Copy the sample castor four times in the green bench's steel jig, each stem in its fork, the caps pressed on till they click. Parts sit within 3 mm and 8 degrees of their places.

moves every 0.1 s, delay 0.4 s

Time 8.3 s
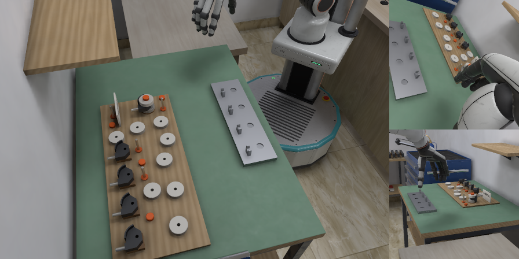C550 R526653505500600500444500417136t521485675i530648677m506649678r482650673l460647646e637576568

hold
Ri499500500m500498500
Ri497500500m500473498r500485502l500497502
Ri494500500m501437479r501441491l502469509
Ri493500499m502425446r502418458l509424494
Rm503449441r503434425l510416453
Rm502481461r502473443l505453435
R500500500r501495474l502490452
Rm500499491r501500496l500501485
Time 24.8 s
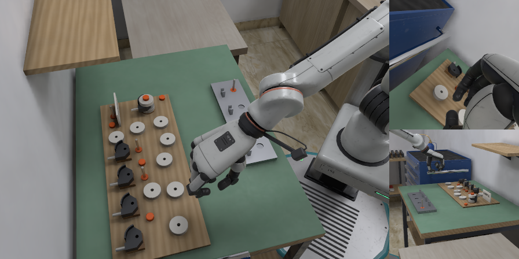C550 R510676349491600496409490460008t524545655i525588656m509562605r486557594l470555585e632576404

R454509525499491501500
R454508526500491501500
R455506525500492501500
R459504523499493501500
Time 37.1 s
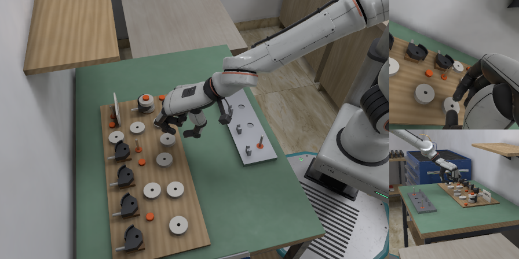C550 R489686401491600501402491520008t525545655i525587656m509561605r486558593l469556584e618579405

R462503500501515501500
R468506500501512501500
R479509500501507500500
R490508500501503501500
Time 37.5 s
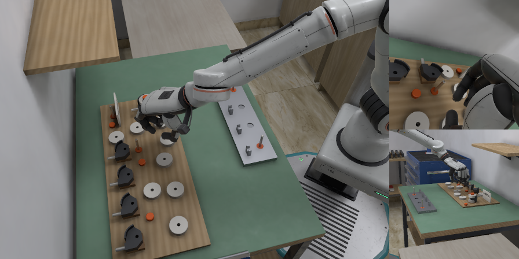C550 R471686401492600504413491548008t525545655i525587656m509561605r486558593l469556584e602584401

R497503500
hold
hold
hold
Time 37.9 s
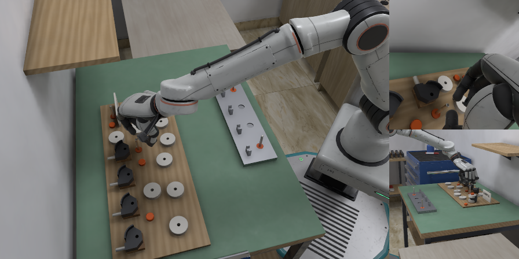C550 R457688402493600506423491563008t525545655i525587656m509561605r486558593l469556584e587593397

hold
hold
R502498501
hold
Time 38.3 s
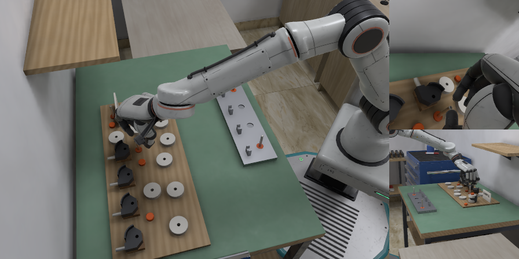C550 R456689401492600506423490563008t525545655i525587656m509561605r486558593l469556584e586594397

hold
R502499500
hold
R501499500
R500502500
R499506499
R499509499
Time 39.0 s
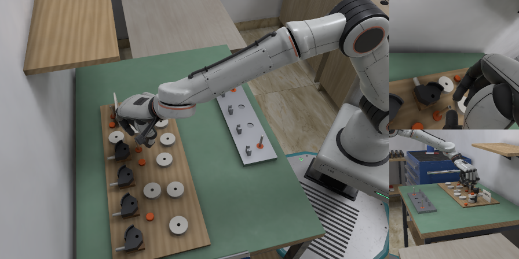C550 R457689402492600506423490563008t525545655i525587656m509561605r486558593l469556584e586594397

R500510499
R502509500
R502506500
R501502501
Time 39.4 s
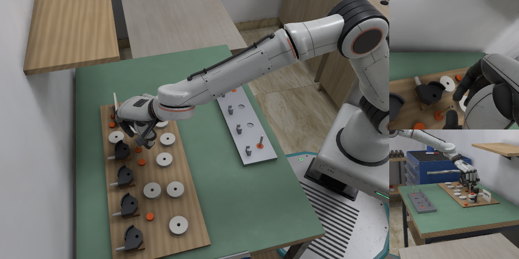C550 R456691402492600506423490563008t525545655i525587656m509561605r486558593l469556584e586595397

hold
R501499500
hold
hold
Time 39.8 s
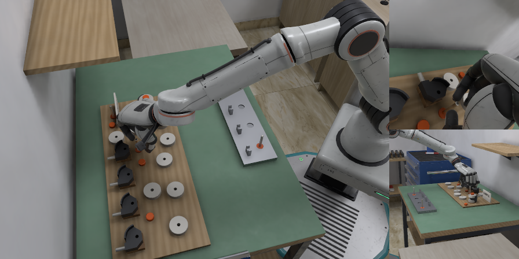C550 R456695401492600506423490563008t525545655i525587656m509561605r486558593l469556584e584596397

hold
R501498500t499505499i500495500
R500498500
R500498500500501500500t500504500i501495500
Rt500503500i500496500
Ri500497500
Rt500503500
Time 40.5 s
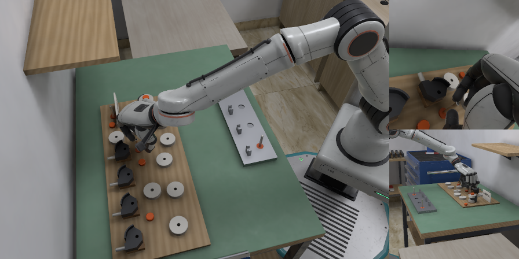C550 R456695401492600506423490563006t524547655i525586656m509561605r486558593l469556584e584596397

Rt500500499i500498499m499500499
Rt500501500i500499500m499500500
Ri500498499
R501497500t501504498i501496498m500500497r499500497l501500498
